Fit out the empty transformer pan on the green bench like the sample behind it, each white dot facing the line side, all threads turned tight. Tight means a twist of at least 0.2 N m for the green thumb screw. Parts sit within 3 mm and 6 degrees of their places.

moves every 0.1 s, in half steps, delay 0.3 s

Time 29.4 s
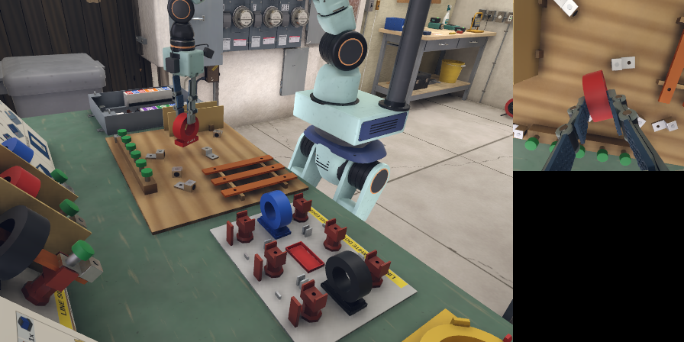C529 R456587488499600501585501447030e521461501

R572472397499470498500
R573472396499470498500
R570472398500470500500
R572470397500468500500
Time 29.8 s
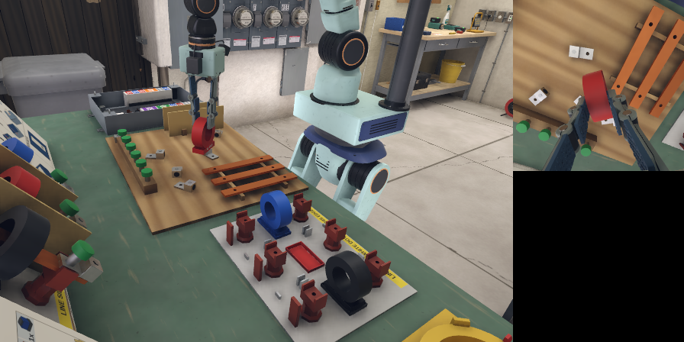C529 R472581465500600501595501468030e533456496

R572470397499468498500
R573470396499470498500
R570472398497470499500
R572472397497468499500
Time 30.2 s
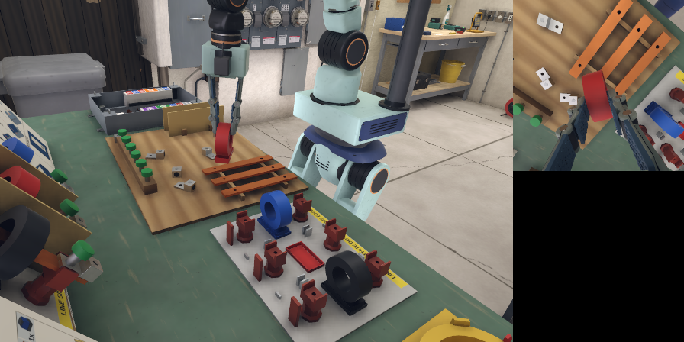C529 R488575443499600501600501491030e539455493

R570470398499470498500
R572470394500470500500
R572476394498468501500
R572484397497468499500e501520447
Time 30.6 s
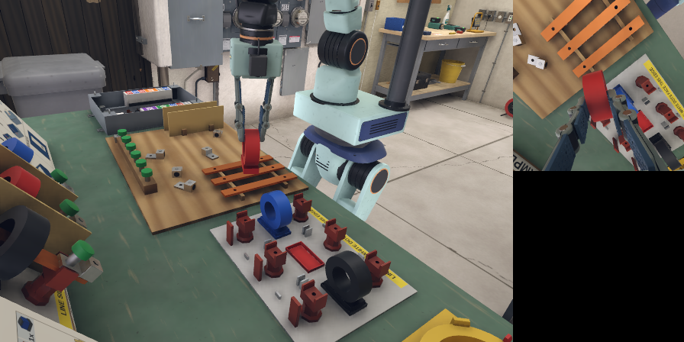C529 R503569421500600501599500514030e542455487

R569504401499470498500
R567530405499472498500
R553566423497478499500
R538592445497484499500
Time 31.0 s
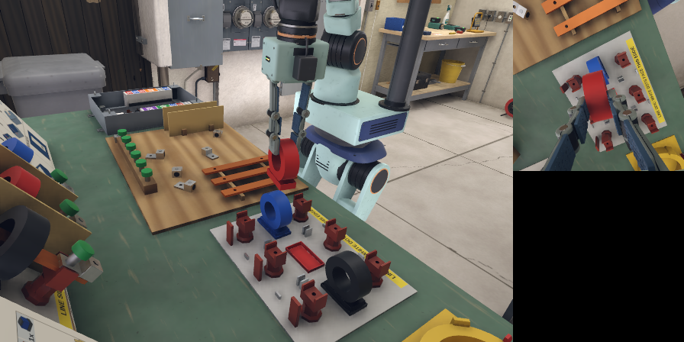C529 R519566398499600501593500537030e542459477

R521598470497490499500
R507584486
R501560497
R498536501500500500500
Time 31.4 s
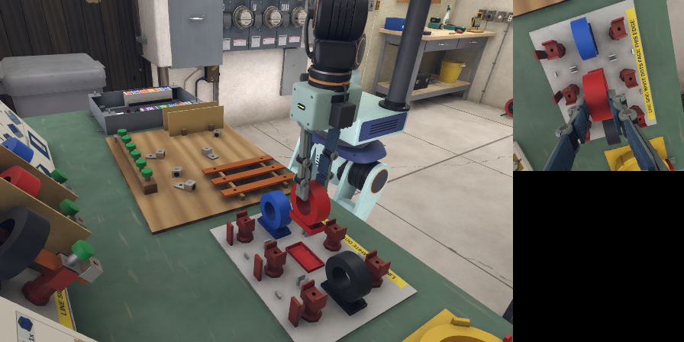C529 R530582383499600501586500551030e540468461

R499518503
R498508501
hold
hold
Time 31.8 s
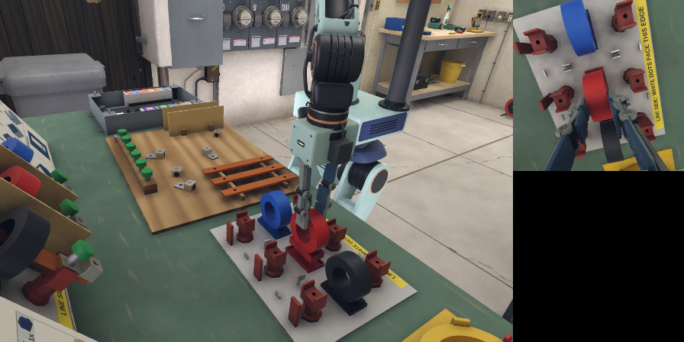C529 R530594382499600501586500552030e538474455

hold
R501504502
R501512502
R501516502
R500512500
